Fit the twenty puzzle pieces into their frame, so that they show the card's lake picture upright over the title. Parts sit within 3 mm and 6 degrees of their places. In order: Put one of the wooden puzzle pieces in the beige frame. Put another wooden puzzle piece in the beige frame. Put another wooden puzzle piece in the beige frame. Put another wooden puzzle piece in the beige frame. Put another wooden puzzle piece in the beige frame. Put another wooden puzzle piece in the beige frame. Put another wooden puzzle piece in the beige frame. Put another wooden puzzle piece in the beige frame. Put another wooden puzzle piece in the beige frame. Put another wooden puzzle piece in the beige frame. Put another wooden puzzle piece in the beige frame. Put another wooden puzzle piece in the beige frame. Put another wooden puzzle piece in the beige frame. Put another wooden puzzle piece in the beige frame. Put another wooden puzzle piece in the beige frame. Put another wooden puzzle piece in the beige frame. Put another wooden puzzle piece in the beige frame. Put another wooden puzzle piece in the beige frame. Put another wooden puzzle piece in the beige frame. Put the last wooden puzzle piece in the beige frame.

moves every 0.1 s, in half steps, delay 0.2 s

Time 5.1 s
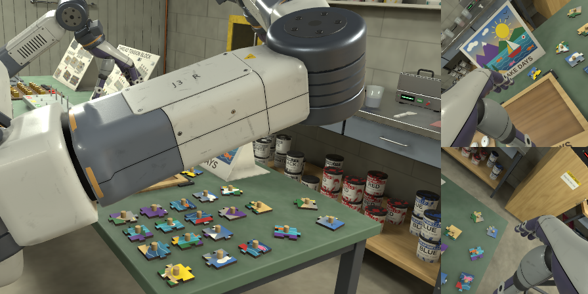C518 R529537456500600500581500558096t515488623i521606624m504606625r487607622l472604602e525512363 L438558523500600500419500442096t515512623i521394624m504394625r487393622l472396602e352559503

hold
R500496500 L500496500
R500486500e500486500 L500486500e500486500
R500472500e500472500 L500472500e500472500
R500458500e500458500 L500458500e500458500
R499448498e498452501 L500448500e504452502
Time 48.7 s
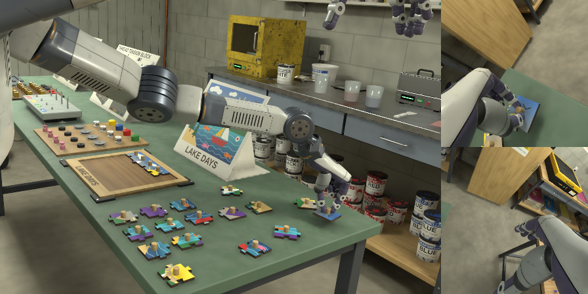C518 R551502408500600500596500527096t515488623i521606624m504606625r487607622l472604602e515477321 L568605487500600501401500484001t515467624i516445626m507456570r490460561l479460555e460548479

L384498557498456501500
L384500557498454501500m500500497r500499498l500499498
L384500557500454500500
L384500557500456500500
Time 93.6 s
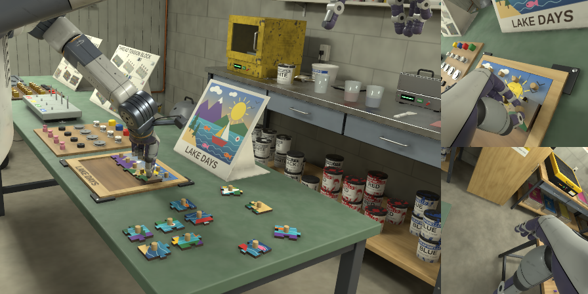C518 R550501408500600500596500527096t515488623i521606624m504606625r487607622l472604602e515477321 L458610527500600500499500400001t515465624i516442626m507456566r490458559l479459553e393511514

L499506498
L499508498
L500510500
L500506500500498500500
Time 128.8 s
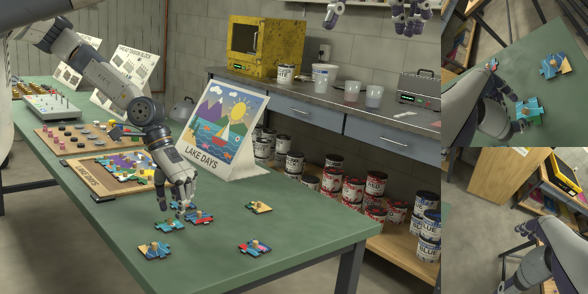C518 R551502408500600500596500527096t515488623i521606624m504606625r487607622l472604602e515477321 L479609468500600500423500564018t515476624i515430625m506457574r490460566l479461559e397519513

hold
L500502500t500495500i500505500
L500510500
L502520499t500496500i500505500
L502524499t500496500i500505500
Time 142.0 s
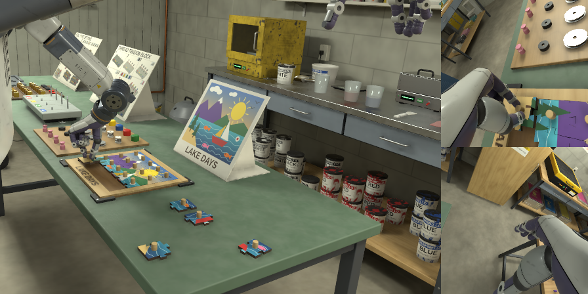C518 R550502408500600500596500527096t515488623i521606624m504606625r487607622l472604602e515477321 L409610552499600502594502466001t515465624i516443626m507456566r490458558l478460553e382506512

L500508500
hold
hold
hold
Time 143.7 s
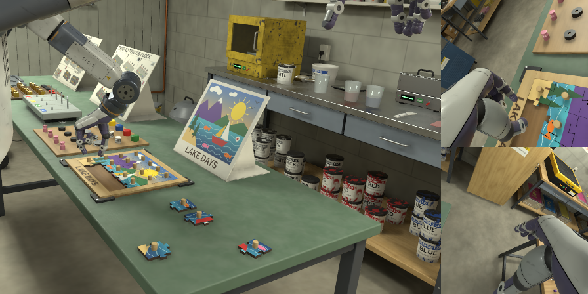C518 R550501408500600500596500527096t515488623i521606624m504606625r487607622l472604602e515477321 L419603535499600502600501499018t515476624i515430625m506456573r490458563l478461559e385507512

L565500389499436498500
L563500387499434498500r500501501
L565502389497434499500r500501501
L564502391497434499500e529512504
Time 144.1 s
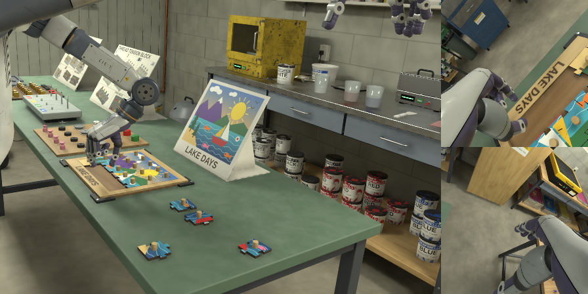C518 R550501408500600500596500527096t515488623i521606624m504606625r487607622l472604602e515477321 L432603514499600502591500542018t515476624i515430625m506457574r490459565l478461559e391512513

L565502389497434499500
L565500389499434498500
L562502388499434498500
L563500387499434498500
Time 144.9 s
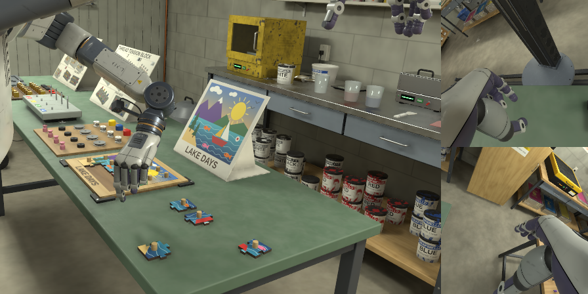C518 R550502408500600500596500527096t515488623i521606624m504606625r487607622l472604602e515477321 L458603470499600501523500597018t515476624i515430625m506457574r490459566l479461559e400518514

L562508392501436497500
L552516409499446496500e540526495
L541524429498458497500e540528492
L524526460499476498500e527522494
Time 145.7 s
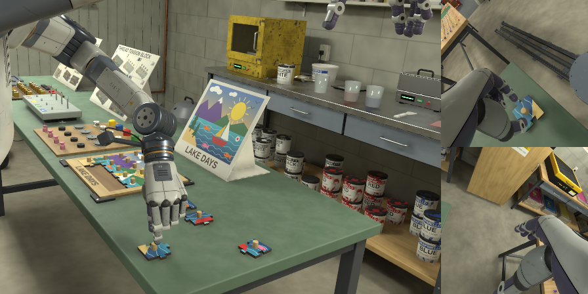C518 R551502408500600500596500527096t515488623i521606624m504606625r487607622l472604602e515477321 L475608441499600500466500594018t515476624i515430625m506457574r490459566l479461559e411527512

hold
hold
L501510497t500496500i500504500
L501522497500498500500
L499526498t500496500i500504500
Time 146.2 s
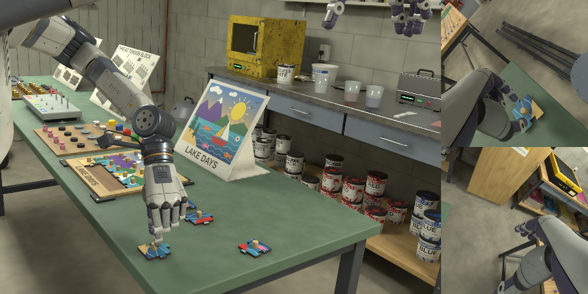C518 R551502408500600500596500527096t515488623i521606624m504606625r487607622l472604602e515477321 L475609441500600500466500594018t515476624i515430625m506457574r490459566l479461559e411527512

L500524500t500496500i500504500
L501514502i500504500
Lt500497500i500504500
Lt499497500i500504500
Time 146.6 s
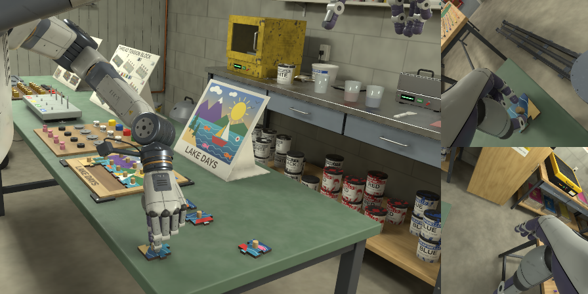C518 R550502408500600500596500527096t515488623i521606624m504606625r487607622l472604602e515477321 L475614441500600500465500594009t515470624i515435625m506457574r490459566l479461559e413529511

Lt499496500i500505500
Lt500496500i501505500
Lt500501500i501506500
Li501506500
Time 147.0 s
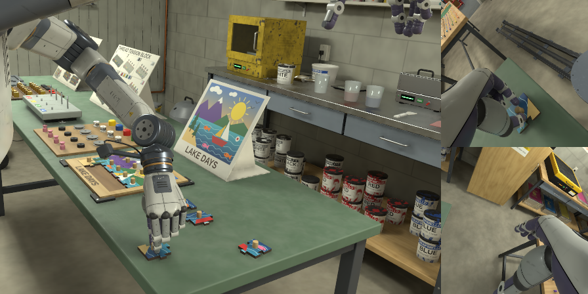C518 R550501408500600500596500527096t515488623i521606624m504606625r487607622l472604602e515477321 L475613441500600500465500594005t515468625i515439626m506456574r490459566l479461559e413529511

L498494501i501506500
L499480503i501508499
L494460516t500494499i500505498
L480448538t501489497i501507497m500500498r500500498l500500498
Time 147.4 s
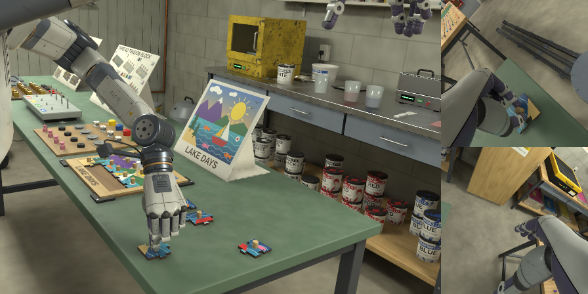C518 R550502408500600500596500527096t515488623i521606624m504606625r487607622l472604602e515477321 L475613441500600500465500594004t515469625i516444626m506456574r490459566l479461559e412529511

L462454565t502484496i502510496m500500497r500500497l501500497
L448470591t502487496i502511496m500500497r500500497
L441488605i502512495m500500497r500500497l501499497
L438498615m500500497r500500497
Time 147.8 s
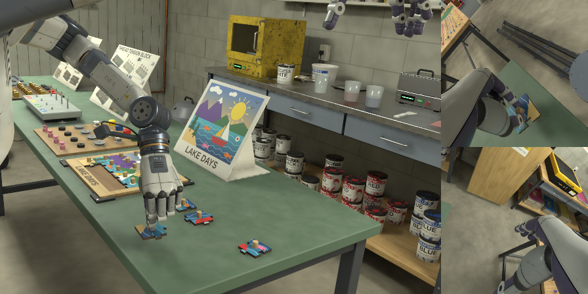C518 R551502408500600500596500527096t515488623i521606624m504606625r487607622l472604602e515477321 L471604448500600500465500594001t515467624i516445626m506456572r490459564l479461557e404522513

L438500615m500500497r500500497l500500498
L437500613m500500497r500499497l500500498
L438500612
L438502612m500500497r500499497l500499498
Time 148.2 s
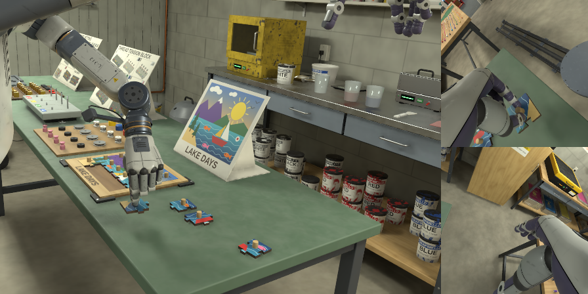C518 R550502408500600500596500527096t515488623i521606624m504606625r487607622l472604602e515477321 L457603473500600500464500593001t515467624i517445625m506456568r490460560l479460554e385507512

L438502615
L437502613m500500497r500499498e473486492
L438500615m500499498l500499499
L439500614
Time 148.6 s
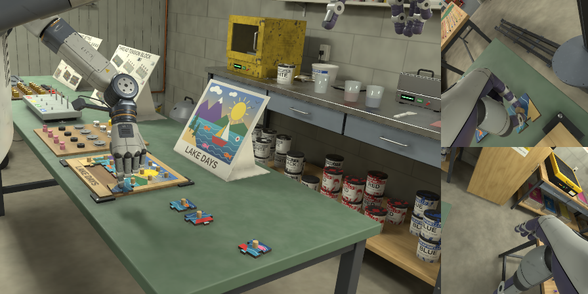C518 R550502408500600500596500527096t515488623i521606624m504606625r487607622l472604602e515477321 L444603495500600500465500593001t515467624i517445625m506456565r490458557l478459552e378501510

L437500613
L437502613
L438504612500500500500
L440506611
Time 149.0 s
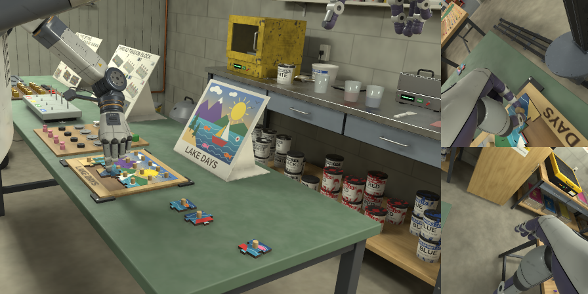C518 R550501408500600500596500527096t515488623i521606624m504606625r487607622l472604602e515477321 L432603515500600500465500594002t515467624i517445625m506455563r490458556l478458551e376501509

L449514595
L461526570
L476532540
L489530520
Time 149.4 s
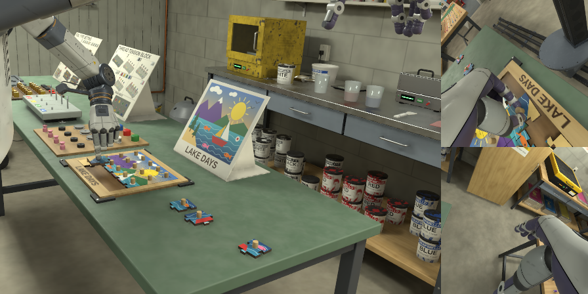C518 R550501408500600500596500527096t515488623i521606624m504606625r487607622l472604602e515477321 L419605539501600499465501593002t515467624i517445625m506455563r490458556l478458551e382506511

L496520505
L500508500
hold
hold
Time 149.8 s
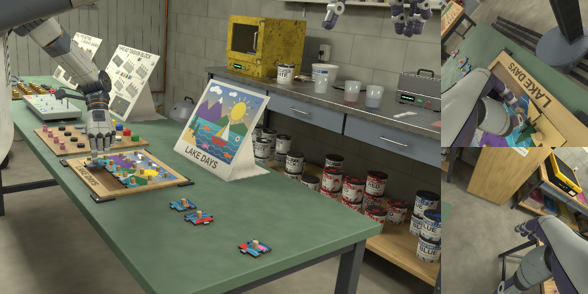C518 R551502408500600500596500527096t515488623i521606624m504606625r487607622l472604602e515477321 L417610542500600499465501594002t515467624i517445625m506455563r490458556l478458551e386510512

L501500497504488495500
L501500494505478489500
L497500495507482486500
L495502496508492487500
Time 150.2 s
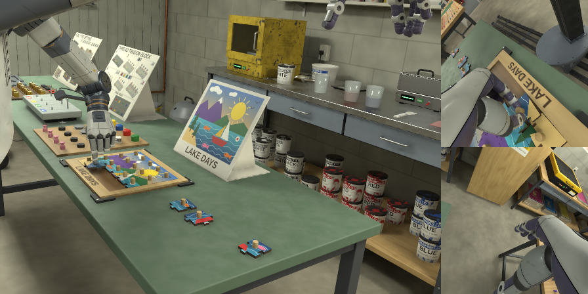C518 R551502408500600500596500527096t515488623i521606624m504606625r487607622l472604602e515477321 L417610542502600501460500592002t515467624i517445625m506455563r490458556l478458551e383508512

hold
L502506499502500496500
L503508501
L500508500
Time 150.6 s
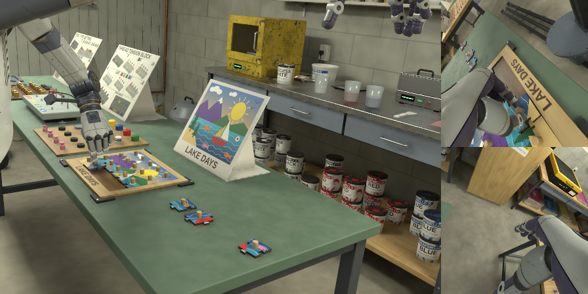C518 R550501408500600500596500527096t515488623i521606624m504606625r487607622l472604602e515477321 L417610542509599506455499589002t515467624i517445625m506455563r490458556l478458551e381505511

hold
hold
hold
hold
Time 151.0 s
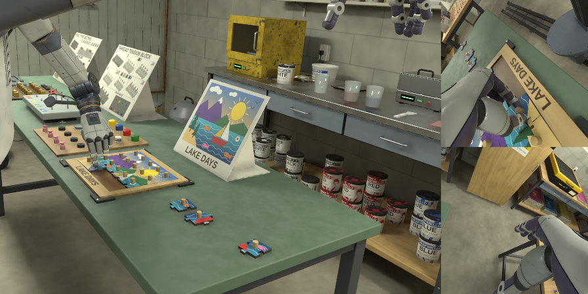C518 R551502408500600500596500527096t515488623i521606624m504606625r487607622l472604602e515477321 L417611542510599506455499589002t515467624i517445625m506455563r490458556l478458551e381506511

hold
L500500500498502501500t503487496i502511496r499499500
L500500500498504501500
hold
L500500500498502501500
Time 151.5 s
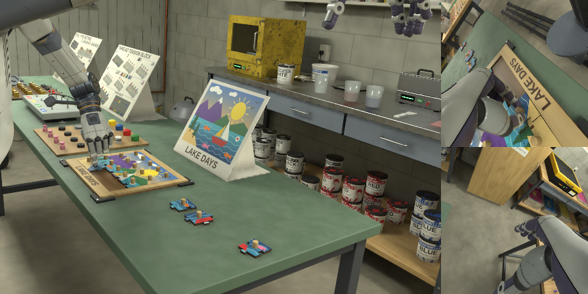C518 R550502408500600500596500527096t515488623i521606624m504606625r487607622l472604602e515477321 L417611542510599505456500590001t515467624i517445626m506455563r490457556l478458551e382506511

L501502502496500508500
L502502503492500513500
L505504504492498513500
L506504501494498509500
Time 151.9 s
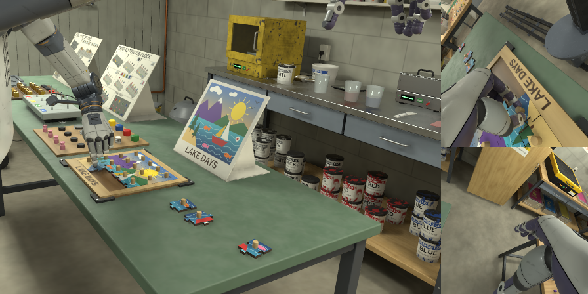C518 R550501408500600500596500527096t515488623i521606624m504606625r487607622l472604602e515477321 L417612542506600503456500590001t516467624i517445626m506455563r490457556l478458551e383507512

L503504501496500505500
hold
L500500500
hold
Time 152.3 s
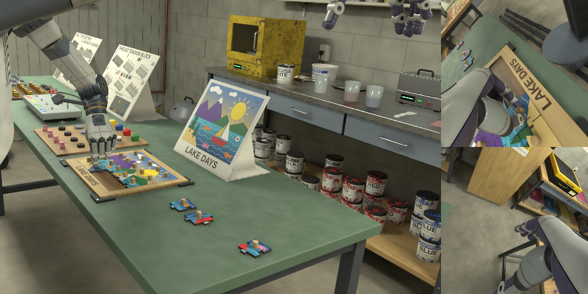C518 R550502408500600500596500527096t515488623i521606624m504606625r487607622l472604602e515477321 L417612542501600499456502590001t516467624i517445626m506455563r490457556l478458551e386511512

hold
Lt501494498i500506498
L500502500t499500500i500501500
Lt500502500i500498500
L500500500t500504500i500496500
L500488500t500510500i499486500m500500502r500501502l500501501
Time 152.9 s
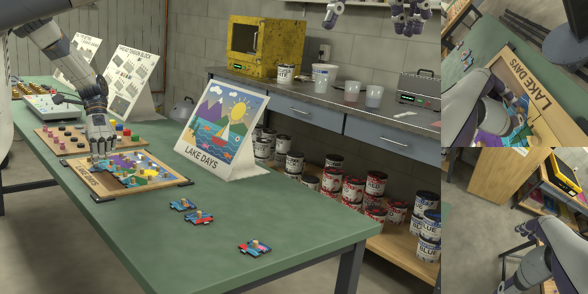C518 R550502408500600500596500527096t515488623i521606624m504606625r487607622l472604602e515477321 L417612542501600499456502590003t515468624i517445626m506455563r490457556l478458551e386511512

L505472497t500511500i498484499m500500504r500500504l501503503
L521458481500498500500t500504500i499491499m500500505r500501503l500501504
L542456462t500499500i499498500m500500506r501503504l500501503
L566466441500498500500m500500505r500502504
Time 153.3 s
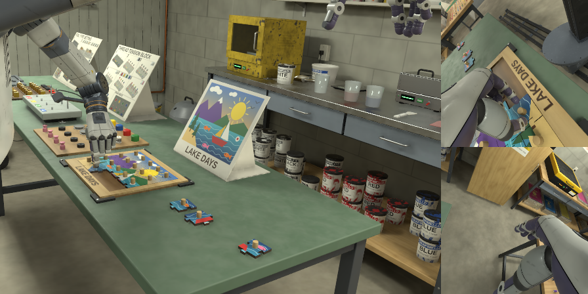C518 R551502408500600500596500527096t515488623i521606624m504606625r487607622l472604602e515477321 L418609541501600499456501590020t515478624i516430625m506455566r490458559l478460553e383507512

L586482427500496500500m500501504r500501504l500500503
L593494420m500501503l501499503
L596498418500496500500m500500502r500500502
L595498416500496500500m500500502r500500502l501500502
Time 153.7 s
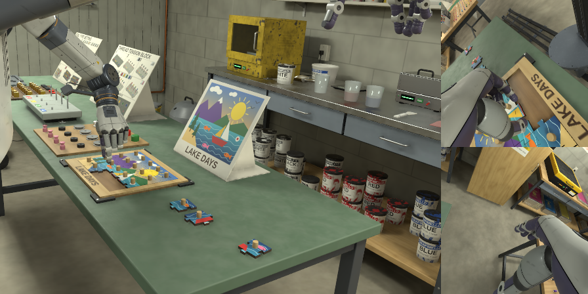C518 R550501408500600500596500527096t515488623i521606624m504606625r487607622l472604602e515477321 L432603529500600499454501589018t515476624i515430626m506456572r490460564l478461557e380504511

L595500416500494500500m500500501
L594500417l500501501
L595500416499496498500
L596498418499496498500
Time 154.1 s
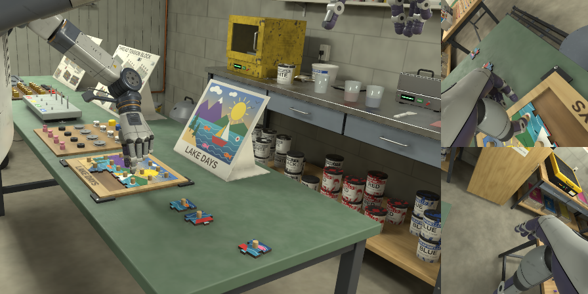C518 R550502408500600500596500527096t515488623i521606624m504606625r487607622l472604602e515477321 L449603515500600500452500588018t515476624i515430626m506456574r490460566l479460559e383506512

L595500419500496500500
L594500417500496500500e558532507
L595500416500496500500e568528504
L596498418502496499500e573530501
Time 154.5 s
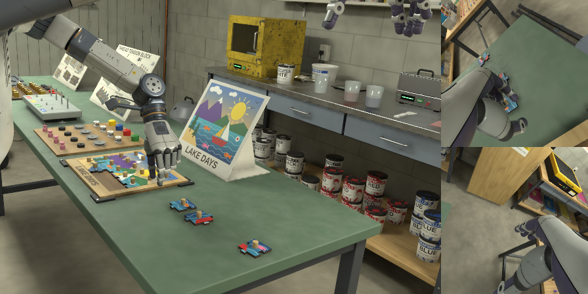C518 R550502408500600500596500527096t515488623i521606624m504606625r487607622l472604602e515477321 L471603496500600499449500586018t515476624i515430626m506456574r490460566l478461559e395514514

L595500416500496500500
L595500416500494500500
L596498418
L594500417501496497500
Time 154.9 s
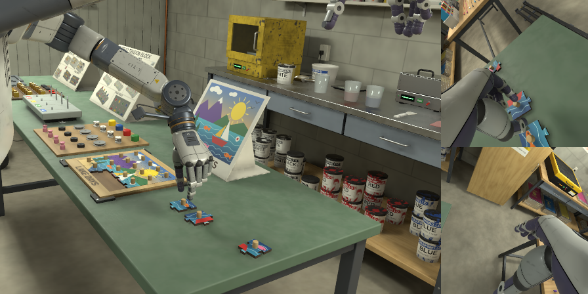C518 R551502408500600500596500527096t515488623i521606624m504606625r487607622l472604602e515477321 L491603479500600500447500585018t515476624i515430626m506456574r490460566l478461559e411521513

L595500419501496497500
L594504417500496500500
L593506420500496500500
L577516431500496500500
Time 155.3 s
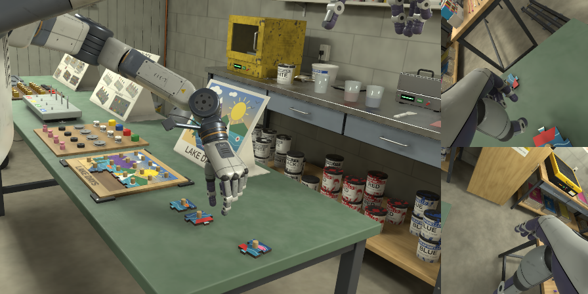C518 R550501408500600500596500527096t515488623i521606624m504606625r487607622l472604602e515477321 L508603465500600500444500583018t515476624i515430626m506456574r490460566l478461559e425525510

L558524451
L531526471
L512520489
L500512500
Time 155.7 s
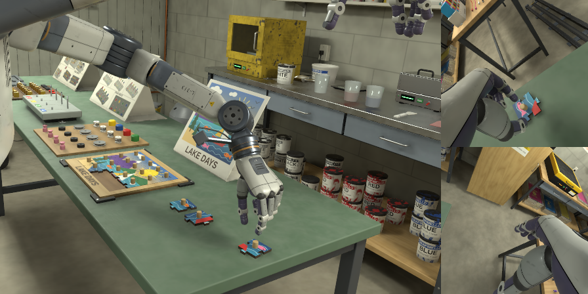C518 R551502407500600500596500527096t515488623i521606624m504606625r487607622l472604602e515477321 L525607451499600500442500582018t515476624i515430626m506456574r490460566l478461559e444531501

hold
hold
hold
L502510499502498499500t500495500i500505500
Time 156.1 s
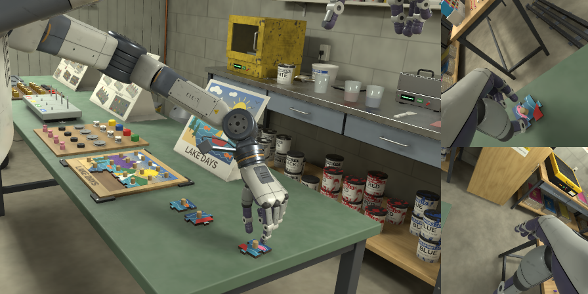C518 R550501408500600500596500527096t515488623i521606624m504606625r487607622l472604602e515477321 L526609450500600500442500582018t515476624i515430626m506456574r490460566l478461559e444532501

L503520498
L502526499t500496500i500506500
L500522500t500496500i500506500
L500514500t499496500i500506500
